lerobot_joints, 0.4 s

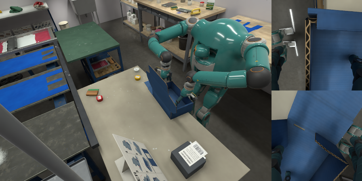R joints 85 37 -64 98 81 -95 -128, 443 -38 68, 0 1 -100, -91 -42 0, 126, tips 0 -77 145, 12 74 146, -12 75 147. L joints 97 58 -97 115 84 -63 -108, 412 135 10, 6 -5 -100, 99 -12 6, 126, tips 0 75 145, 12 -75 147, -12 -75 146. Torso joints 470. Base. Camera 979 591 817, -31 -65 -69, -86 50 -9
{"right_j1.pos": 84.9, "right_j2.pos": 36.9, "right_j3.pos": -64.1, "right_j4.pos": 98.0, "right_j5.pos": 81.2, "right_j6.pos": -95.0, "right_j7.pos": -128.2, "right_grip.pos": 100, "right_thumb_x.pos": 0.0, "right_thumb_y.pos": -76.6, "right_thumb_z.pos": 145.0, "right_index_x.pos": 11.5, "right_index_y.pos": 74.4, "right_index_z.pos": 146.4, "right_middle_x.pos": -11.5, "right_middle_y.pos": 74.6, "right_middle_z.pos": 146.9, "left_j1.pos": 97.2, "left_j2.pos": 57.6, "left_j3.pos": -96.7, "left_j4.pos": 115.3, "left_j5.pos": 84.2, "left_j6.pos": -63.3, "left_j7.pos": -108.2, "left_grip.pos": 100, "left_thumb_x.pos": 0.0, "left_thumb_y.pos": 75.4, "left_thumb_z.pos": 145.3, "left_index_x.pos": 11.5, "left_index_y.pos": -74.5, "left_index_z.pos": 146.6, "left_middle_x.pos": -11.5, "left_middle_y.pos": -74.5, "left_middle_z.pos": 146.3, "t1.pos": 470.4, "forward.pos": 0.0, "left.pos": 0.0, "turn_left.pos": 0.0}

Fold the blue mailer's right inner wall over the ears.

{"right_j1.pos": 81.6, "right_j2.pos": 48.4, "right_j3.pos": -56.5, "right_j4.pos": 113.6, "right_j5.pos": 87.3, "right_j6.pos": -96.0, "right_j7.pos": -111.7, "right_grip.pos": 100, "right_thumb_x.pos": 0.0, "right_thumb_y.pos": -76.4, "right_thumb_z.pos": 144.9, "right_index_x.pos": 11.5, "right_index_y.pos": 74.1, "right_index_z.pos": 146.1, "right_middle_x.pos": -11.5, "right_middle_y.pos": 74.4, "right_middle_z.pos": 146.5, "left_j1.pos": 96.0, "left_j2.pos": 55.2, "left_j3.pos": -97.2, "left_j4.pos": 110.0, "left_j5.pos": 90.3, "left_j6.pos": -64.7, "left_j7.pos": -113.9, "left_grip.pos": 94, "left_thumb_x.pos": 0.0, "left_thumb_y.pos": 57.5, "left_thumb_z.pos": 151.3, "left_index_x.pos": 11.5, "left_index_y.pos": -74.7, "left_index_z.pos": 146.6, "left_middle_x.pos": -11.5, "left_middle_y.pos": -74.2, "left_middle_z.pos": 146.4, "t1.pos": 469.0, "forward.pos": -0.1, "left.pos": -0.2, "turn_left.pos": 0.0}
